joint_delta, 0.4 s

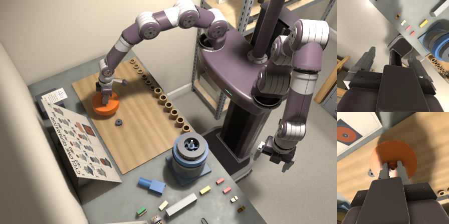R joints 15 59 27 54 -1 28 2, 580 -332 102, 18 -6 -98, -29 -96 0, 26. L joints 52 3 17 125 0 34 -20, 234 410 321, 0 1 -100, 53 -85 0, 94. Torso joints 849. Base. Camera 805 601 1313, -31 -47 -82, -85 53 1

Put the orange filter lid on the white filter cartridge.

R408352556629506469493474 L500500500500501500499500 B500500500
